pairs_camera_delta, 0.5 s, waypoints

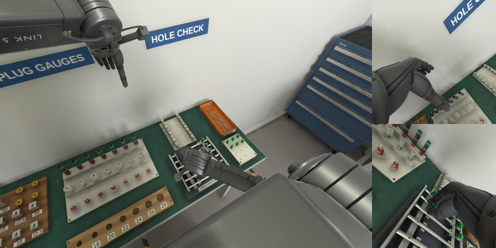R -12 164 709, 4 59 81, -50 -69 53, 5, tips 13 29 105, 18 48 105, 3 46 104, -8 34 55, -18 33 50. L -188 -143 467, 0 62 78, 48 69 -55, 81, tips 13 10 103, 18 -89 104, 3 -90 105, -11 -90 102, -24 -88 86. Base. Head -29 52. Camera 1556, 0 -62 -79

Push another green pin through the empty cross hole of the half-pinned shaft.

R: position x=+1 y=+4 z=+6 rotation rx=-0.6 ry=-0.4 rz=+0.3 grip=-5 thumb thumb_x=+1 thumb_y=+6 thumb_z=-1 index index_x=-1 index_y=-6 index_z=-2 middle middle_x=+0 middle_y=-1 middle_z=+0 ring ring_x=+0 ring_y=+0 ring_z=+0 little little_x=+0 little_y=+0 little_z=+0 | L: position x=+0 y=+0 z=+0 | base forward=+0 left=+0 turn_left=+0.0
